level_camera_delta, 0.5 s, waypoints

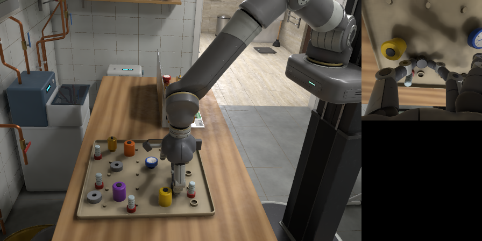R 25 647 810, 0 100 2, -14 -2 99, 25, tips 0 -25 175, 30 121 160, 0 23 177, -30 119 162. Base. Camera 677, 3 47 88, 100 -6 0

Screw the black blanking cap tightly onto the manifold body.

R501467520500504500484t500511497i500485510m500483495r500488508 B500500500
